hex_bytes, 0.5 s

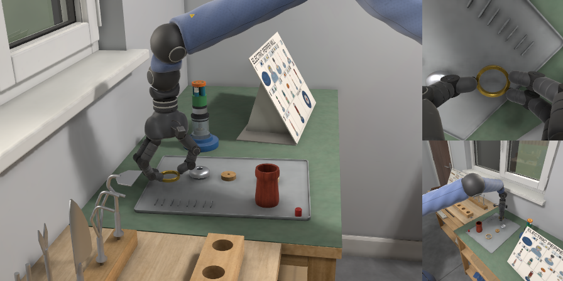R -125 604 1273, -1 100 0, -89 -1 -46, 45, tips 0 -35 159, 15 32 160, -15 33 161. Base. Camera 647, -1 37 93, 100 3 0

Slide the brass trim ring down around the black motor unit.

4EE53F3B3800800800CCB800800800800800800800800800800800800
